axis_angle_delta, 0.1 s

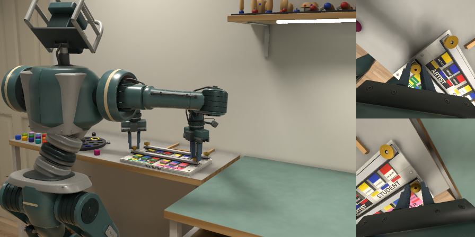R 350 -384 56, 0 0 -100, -50 -87 0, 26. L 392 -71 55, 0 0 -100, 49 -87 0, 24. Base. Camera -1063 -906 514, 90 39 -19, 39 -92 1

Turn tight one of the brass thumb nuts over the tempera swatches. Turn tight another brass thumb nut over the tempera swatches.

right position: 0.0 0.0 -0.1; rotation: 0.00 0.00 -1.00 30.0; gripper: 0.0
left position: 0.0 0.0 0.0; rotation: 0.00 0.00 -1.00 31.0; gripper: 0.0
base: 0.0 0.0 0.0
